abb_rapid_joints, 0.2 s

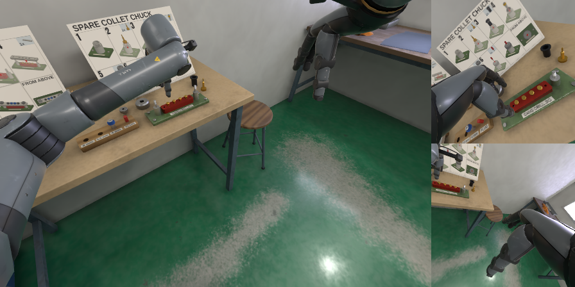R joints 71 71 -27 109 -104 102 -133, 498 -160 270, 0 0 -100, 100 0 0, 96, tips 17 -13 122, 29 106 123, 6 107 125, -18 107 121. L joints 67 47 -52 86 41 -98 83, 708 226 110, 1 0 -100, -75 -66 -1, 35, tips 16 -13 126, 27 -83 127, 6 -47 97, -13 -40 66. Torso joints 548. Base. Camera 130 5 453, 69 5 -73, 7 -100 0
T_ROB_R: MoveAbsJ [71.4,71.2,-26.6,109.5,-103.6,101.9,-132.9], vmax, fine, tool0;
T_ROB_R: g_MoveTo 96.0;
T_ROB_R: Set_thumb [16.8,-12.7,121.9];
T_ROB_R: Set_index [29.1,106.0,123.5];
T_ROB_R: Set_middle [5.6,107.0,124.6];
T_ROB_R: Set_ring [-18.0,106.8,121.1];
T_ROB_L: MoveAbsJ [67.0,46.9,-51.6,85.8,41.0,-97.7,83.3], vmax, fine, tool0;
T_ROB_L: g_MoveTo 34.8;
T_ROB_L: Set_thumb [16.2,-13.4,125.6];
T_ROB_L: Set_index [26.7,-82.6,127.3];
T_ROB_L: Set_middle [5.6,-46.8,97.0];
T_ROB_L: Set_ring [-13.1,-40.4,66.5];
Set_torso [548.3];
Set_base [0.0,0.0,0.0];

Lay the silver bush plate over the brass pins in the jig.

T_ROB_L: g_MoveTo 96.0;
T_ROB_L: Set_thumb [17.2,12.6,121.6];
T_ROB_L: Set_index [28.7,-105.1,123.5];
T_ROB_L: Set_middle [5.6,-100.8,125.0];
T_ROB_L: Set_ring [-13.2,-40.4,66.6];
Set_base [-0.3,0.1,0.0];
